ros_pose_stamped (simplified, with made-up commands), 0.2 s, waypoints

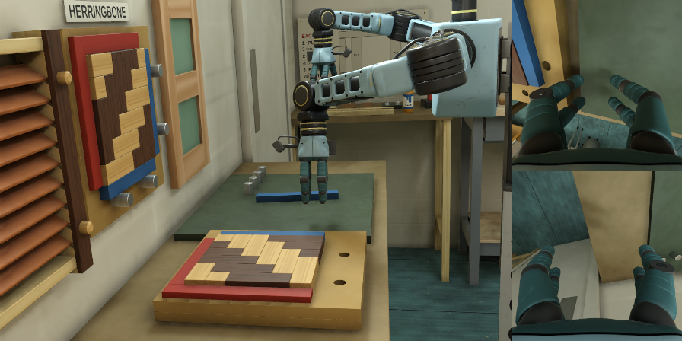R 493 -195 249, 0 0 -100, 0 100 0, 112, tips 19 -66 131, 19 66 131, -19 66 131, -19 -66 131. L 320 446 88, -5 22 -98, 26 -94 -22, 35, tips 18 26 131, 19 -26 131, -19 -25 131, -19 26 131. Base. Camera -84 1612 462, 41 -88 -24, -91 -41 -7
right_pose: {position: {x: 0.4927, y: -0.1953, z: 0.2487}, orientation: {x: 0.000, y: -1.000, z: 0.001, w: 0.000}}
right_gripper: {position: 0.1117}
right_thumb: {thumb_x: 0.0186, thumb_y: -0.0659, thumb_z: 0.1312}
right_index: {index_x: 0.0186, index_y: 0.0657, index_z: 0.1312}
right_middle: {middle_x: -0.0186, middle_y: 0.0657, middle_z: 0.1312}
right_ring: {ring_x: -0.0186, ring_y: -0.0657, ring_z: 0.1312}
left_pose: {position: {x: 0.3203, y: 0.4464, z: 0.0884}, orientation: {x: -0.985, y: -0.134, z: 0.009, w: 0.111}}
left_gripper: {position: 0.0353}
left_thumb: {thumb_x: 0.0185, thumb_y: 0.0258, thumb_z: 0.1312}
left_index: {index_x: 0.0186, index_y: -0.0256, index_z: 0.1311}
left_middle: {middle_x: -0.0186, middle_y: -0.0252, middle_z: 0.1309}
left_ring: {ring_x: -0.0186, ring_y: 0.0259, ring_z: 0.1307}
base: {forward: 0.0000, left: 0.0000, turn_left: 0.000}

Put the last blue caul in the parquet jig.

right_pose: {position: {x: 0.4931, y: -0.1954, z: 0.2485}, orientation: {x: 0.000, y: -1.000, z: 0.000, w: 0.001}}
left_pose: {position: {x: 0.3605, y: 0.3872, z: 0.0860}, orientation: {x: -0.986, y: -0.147, z: 0.004, w: 0.072}}
left_gripper: {position: 0.0351}
left_index: {index_x: 0.0186, index_y: -0.0257, index_z: 0.1311}
left_middle: {middle_x: -0.0186, middle_y: -0.0245, middle_z: 0.1309}
left_ring: {ring_x: -0.0186, ring_y: 0.0260, ring_z: 0.1306}
